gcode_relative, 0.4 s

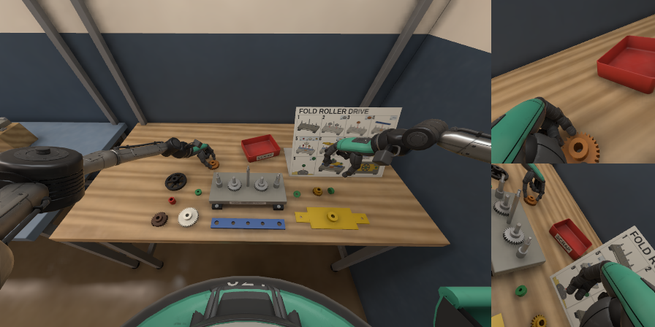R 434 -296 197, -1 0 -100, 82 57 -1, 46, tips 15 16 124, 24 77 126, 6 77 125, -10 40 66, -22 39 60. L 614 161 27, -8 -42 -91, -98 19 0, 24, tips 15 -20 124, 15 -74 126, 7 -44 74, -10 -40 66, -21 -39 59. Base. Head 0 47. Camera 90 0 605, 66 0 -75, 0 -100 0

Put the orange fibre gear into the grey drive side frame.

T1 G91 G1 X0.0 Y0.0 Z0.0 A0.0 B0.0 C0.0 S45.7
T2 G91 G1 X0.0 Y0.0 Z0.0 A0.0 B0.0 C0.0 S14.5
T2 M100 (thumb) 0.2 -6.1 0.0
T2 M100 (index) 0.1 8.9 0.1
